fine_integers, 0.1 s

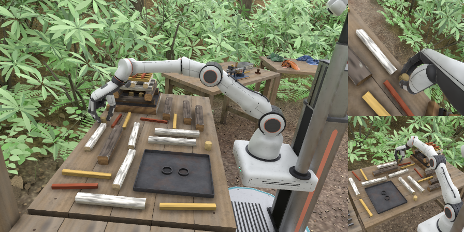R 883 -61 34, -1 1 -100, 94 34 0, 24, tips 21 43 176, 34 88 178, 9 89 178, -14 58 85, -30 57 77. Base. Camera 493 1058 600, 2 -91 -42, -100 -5 6
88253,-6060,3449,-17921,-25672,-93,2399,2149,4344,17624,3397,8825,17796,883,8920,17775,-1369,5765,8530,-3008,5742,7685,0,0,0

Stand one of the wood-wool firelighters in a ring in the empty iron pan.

88235,-6056,3746,-17921,-25672,-93,935,2147,5300,17424,3295,8462,17700,866,8400,17597,-1423,5849,8191,-2996,5825,7432,0,3,0
